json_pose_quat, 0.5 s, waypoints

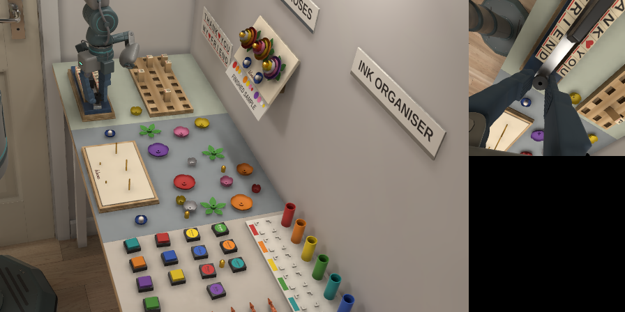R 445 -50 915, 0 0 -100, 100 6 0, 24. Base. Camera -222 -1349 1886, 54 57 -62, 79 -60 13
{"arm": {"position": [0.445, -0.050, 0.915], "rotation": [0.002, 0.684, 0.730, 0.001], "gripper": 0.024}, "base": [0.000, 0.000, 0.000]}

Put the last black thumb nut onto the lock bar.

{"arm": {"position": [0.436, -0.059, 0.914], "rotation": [0.000, 0.968, 0.250, 0.001], "gripper": 0.000}}
